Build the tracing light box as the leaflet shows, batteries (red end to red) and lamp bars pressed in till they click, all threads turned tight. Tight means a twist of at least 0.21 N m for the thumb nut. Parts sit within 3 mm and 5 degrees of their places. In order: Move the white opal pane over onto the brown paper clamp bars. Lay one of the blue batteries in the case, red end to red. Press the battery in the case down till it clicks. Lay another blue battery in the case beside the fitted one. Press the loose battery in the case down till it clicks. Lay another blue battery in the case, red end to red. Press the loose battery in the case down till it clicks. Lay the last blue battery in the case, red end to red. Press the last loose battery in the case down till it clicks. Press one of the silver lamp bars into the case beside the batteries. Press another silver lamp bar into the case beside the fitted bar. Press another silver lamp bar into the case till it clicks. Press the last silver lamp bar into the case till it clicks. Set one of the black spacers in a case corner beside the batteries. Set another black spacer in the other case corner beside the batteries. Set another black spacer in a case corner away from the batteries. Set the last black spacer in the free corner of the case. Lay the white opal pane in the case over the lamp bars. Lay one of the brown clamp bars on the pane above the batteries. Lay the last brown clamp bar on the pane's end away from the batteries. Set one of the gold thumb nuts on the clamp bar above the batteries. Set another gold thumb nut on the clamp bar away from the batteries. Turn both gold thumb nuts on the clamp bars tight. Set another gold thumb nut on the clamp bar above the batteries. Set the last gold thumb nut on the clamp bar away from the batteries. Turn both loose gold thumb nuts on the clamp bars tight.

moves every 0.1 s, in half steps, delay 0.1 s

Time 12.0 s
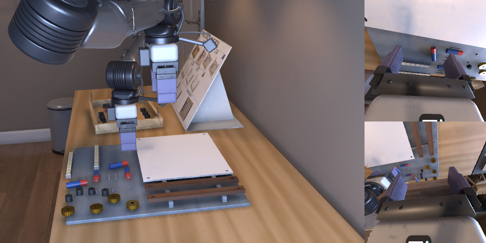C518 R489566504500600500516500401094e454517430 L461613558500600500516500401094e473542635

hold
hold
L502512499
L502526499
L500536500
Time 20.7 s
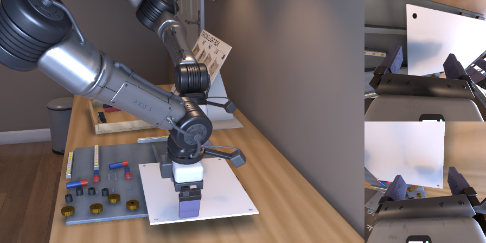C518 R499610476495596529516529406094e445518428 L507610537505596472516471406094e482532621

R502460493469500494500 L498460507531500506500
R502464493469500494500 L499464506529500505500
R502468496473500496500 L499468506527500504500
R500480497485500497500 L498480501517500502500
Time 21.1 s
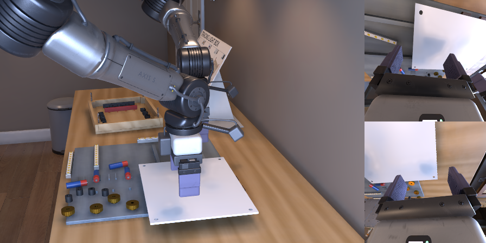C518 R499601475500600504517504401094e446513426 L507601538501600495517495402094e487524613

hold
L498500501501500502500
hold
hold
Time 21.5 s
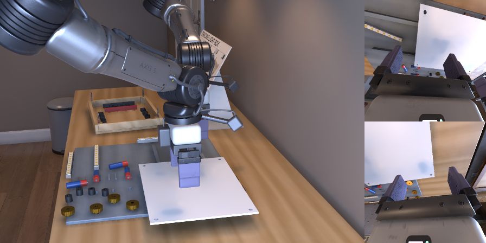C518 R499599474501600500517500401094e447513426 L506599538500600500517500401094e487524612

hold
L500502500 B500505498
B500513495
B500523492
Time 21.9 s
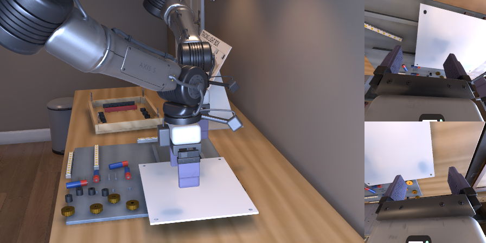C518 R498599475500600500516500401094e445513428 L506599539500600500516500401094e487524614

B500533489
B499542486
B499549483
B498556481
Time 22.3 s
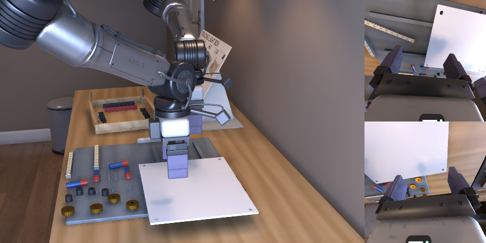C518 R492599489500600500512500401094e437513443 L502599552500600500512500401094e486524627

B497562479
B496566477
B495568476
B493570476
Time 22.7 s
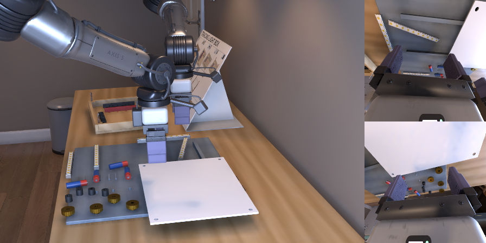C518 R482599507500600500506500400094e427513461 L496599571500600500506500400094e485524643

B492570476
B491568476
B490566477
B489562478
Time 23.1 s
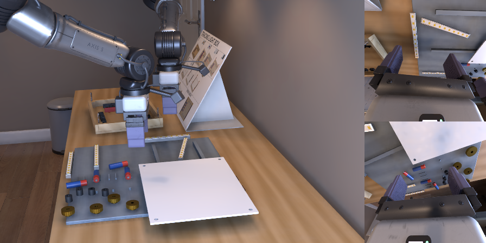C518 R469599534500600500499500400094e408513496 L487599596500600500499500400094e482524672

B489557480
B490550482
B491543485
B492534488
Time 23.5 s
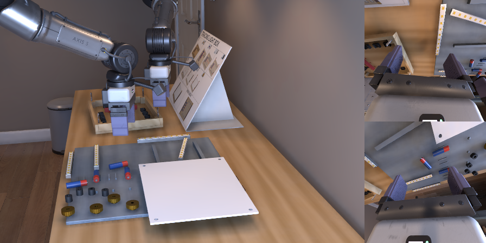C518 R459599552501600500493500400094e397513518 L481599613500600500493500400094e480524689

B494526491
B496516494
B498507497
hold
